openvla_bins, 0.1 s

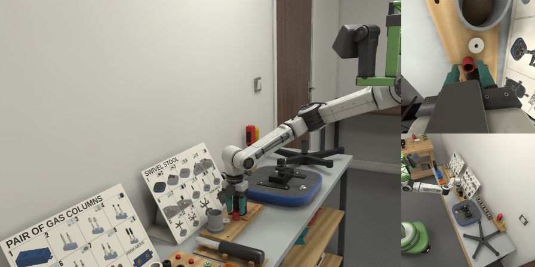R 141 304 1444, 6 97 25, -83 -9 54, 46. Base. Camera 729, -6 -97 -25

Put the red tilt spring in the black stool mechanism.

128 133 129 128 128 128 124 128 128 128
